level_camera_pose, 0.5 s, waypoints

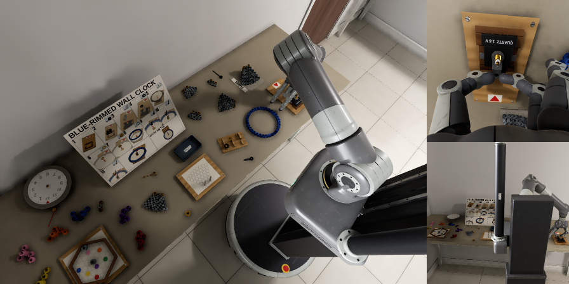R 483 1020 784, 0 100 1, -73 1 -68, 7, tips 0 -18 158, 30 104 172, 0 12 160, -30 104 172. Base. Camera 1049, 7 90 43, 100 -8 0
R621755446500600501427501432007t500500500i500500500m500500500r500500500 B500500500

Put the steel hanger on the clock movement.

R621740446501600500427501432027t500492501i500521484m500512500r500521485
